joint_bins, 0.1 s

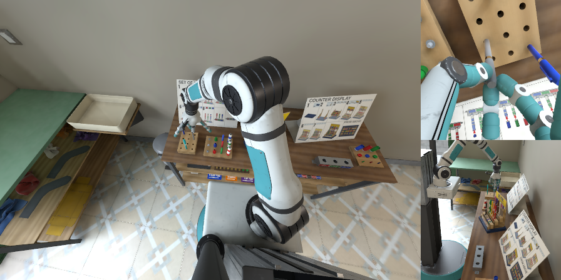R joints -38 32 102 6 44 15, 485 351 154, -2 8 -100, 95 32 0, 7, tips 0 -11 146, 99 -32 141, 7 10 145, -7 10 145, -100 -32 140. Torso joints 693. Base. Camera 10 196 843, 51 5 -86, 10 -99 0

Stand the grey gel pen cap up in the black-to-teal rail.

128 123 129 128 132 129 0 128 128 128 128 128 128 128 128 128 128 128 128 128 128 128 128 128 128 128
